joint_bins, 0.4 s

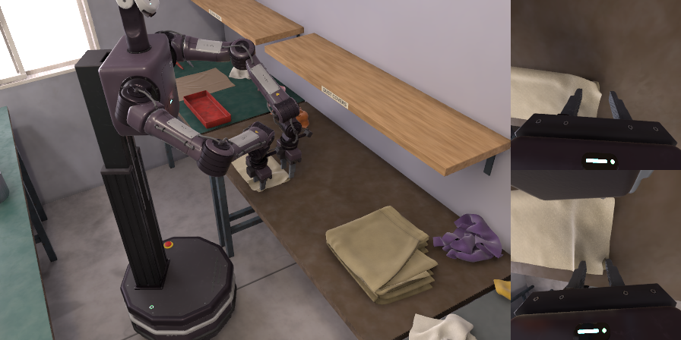R joints 68 29 -97 94 -61 -10 115, 417 -27 26, -5 26 -96, 56 -79 -24, 36. L joints 87 -2 -121 57 -67 15 2, 526 18 50, -8 6 -100, 49 -87 -9, 50. Torso joints 766. Base. Camera 551 -1492 1176, -8 80 -59, 100 5 -7

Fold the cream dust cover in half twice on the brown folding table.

132 131 127 146 124 102 145 92 128 128 128 128 128 128 128 117 128 128 128 128
